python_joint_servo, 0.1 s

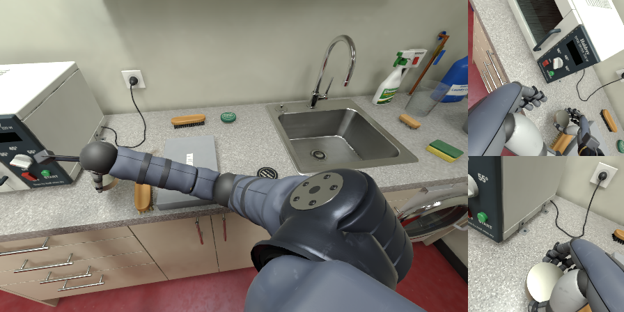R joints 43 18 -36 93 8 -87 76, 663 -142 86, 24 27 -93, 81 -59 4, 63, tips 15 9 124, 21 85 125, 4 88 125, -12 84 121, -27 84 109. L joints 80 44 -68 99 85 -54 107, 607 52 281, -1 -93 -36, -81 -21 55, 89, tips 15 5 125, 21 -99 126, 4 -98 126, -13 -99 122, -28 -99 105. Torso joints 761. Camera 100 -66 566, 43 -58 -69, -80 -60 0
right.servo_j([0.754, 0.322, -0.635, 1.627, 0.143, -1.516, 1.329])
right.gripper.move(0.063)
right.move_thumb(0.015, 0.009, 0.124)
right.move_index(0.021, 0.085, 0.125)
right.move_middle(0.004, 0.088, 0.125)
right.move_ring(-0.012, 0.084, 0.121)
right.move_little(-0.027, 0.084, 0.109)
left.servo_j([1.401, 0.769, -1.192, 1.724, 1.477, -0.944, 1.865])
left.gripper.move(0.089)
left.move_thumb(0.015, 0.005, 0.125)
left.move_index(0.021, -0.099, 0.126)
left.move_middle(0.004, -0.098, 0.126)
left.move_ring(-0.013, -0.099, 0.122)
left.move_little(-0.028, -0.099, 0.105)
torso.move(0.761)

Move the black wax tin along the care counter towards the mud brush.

right.servo_j([0.747, 0.277, -0.686, 1.514, 0.098, -1.418, 1.375])
right.gripper.move(0.048)
right.move_thumb(0.015, 0.030, 0.122)
right.move_index(0.021, 0.074, 0.125)
right.move_middle(0.004, 0.079, 0.124)
right.move_ring(-0.012, 0.083, 0.121)
left.servo_j([1.410, 0.770, -1.202, 1.725, 1.482, -0.939, 1.869])
left.move_thumb(0.015, 0.005, 0.124)
left.move_middle(0.004, -0.099, 0.126)
left.move_ring(-0.012, -0.098, 0.122)
left.move_little(-0.028, -0.098, 0.105)
torso.move(0.760)
